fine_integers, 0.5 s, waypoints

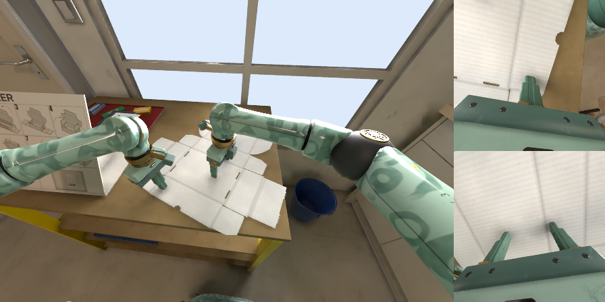R 535 70 817, 3 8 -100, 93 -36 0, 80. L 435 246 816, -5 -13 -99, -93 36 0, 0. Base. Camera 199 9 1251, 68 8 -72, 11 -99 0
53519,6990,81724,-25435,-17495,-1130,8034,43458,24649,81594,17157,-24926,1146,0,0,0,0

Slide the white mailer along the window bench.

53676,7065,81339,-25435,-17492,-1130,8034,43403,24670,81037,17132,-24874,1096,0,8,-6,0
